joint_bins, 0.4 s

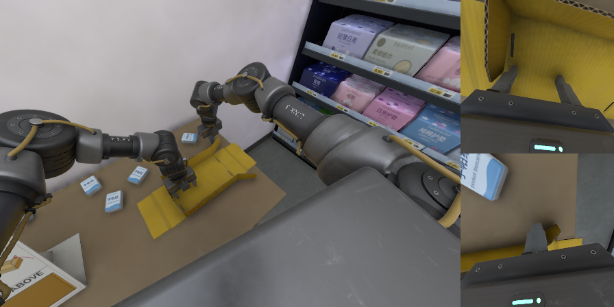R joints 86 6 -127 47 -58 21 -56, 651 -190 35, 0 0 -100, 26 -97 0, 0. L joints 88 -5 -126 88 -55 -1 16, 460 11 15, 1 0 -100, 22 -98 0, 76. Torso joints 798. Base. Camera 113 -32 666, 54 -26 -80, -44 -90 0

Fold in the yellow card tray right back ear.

138 176 150 217 125 80 157 0 128 128 128 128 128 128 128 177 128 128 128 128
